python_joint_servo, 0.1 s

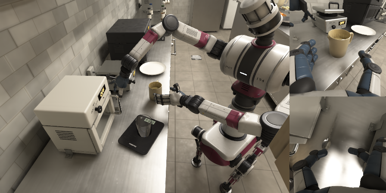R joints 137 35 20 75 112 44 -47, 715 -473 84, 40 -25 -88, -36 -93 10, 50, tips 0 -35 130, 23 100 132, 0 33 132, -23 100 132. L joints 91 7 80 92 -76 -4 68, 487 -283 86, 4 -97 -25, -100 -4 0, 114, tips 0 67 145, 23 -65 146, 0 -64 147, -23 -65 147. Torso joints 182. Camera 1036 310 718, -44 -64 -63, -79 60 -6
right.servo_j([2.398, 0.613, 0.343, 1.301, 1.947, 0.762, -0.826])
right.gripper.move(0.050)
right.move_thumb(0.000, -0.035, 0.130)
right.move_index(0.023, 0.100, 0.132)
right.move_middle(0.000, 0.033, 0.132)
right.move_ring(-0.023, 0.100, 0.132)
left.servo_j([1.587, 0.116, 1.401, 1.598, -1.333, -0.074, 1.192])
left.gripper.move(0.114)
left.move_thumb(0.000, 0.067, 0.145)
left.move_index(0.023, -0.065, 0.146)
left.move_middle(0.000, -0.064, 0.147)
left.move_ring(-0.023, -0.065, 0.147)
torso.move(0.182)

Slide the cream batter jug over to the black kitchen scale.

right.servo_j([2.396, 0.614, 0.344, 1.299, 1.948, 0.762, -0.828])
right.gripper.move(0.054)
right.move_thumb(0.000, -0.037, 0.133)
right.move_index(0.023, 0.103, 0.128)
right.move_middle(0.000, 0.037, 0.138)
right.move_ring(-0.023, 0.103, 0.128)
left.servo_j([1.575, 0.080, 1.399, 1.561, -1.330, -0.070, 1.185])
left.gripper.move(0.108)
left.move_thumb(0.000, 0.062, 0.145)
left.move_index(0.023, -0.060, 0.146)
left.move_middle(0.000, -0.061, 0.147)
left.move_ring(-0.023, -0.062, 0.147)
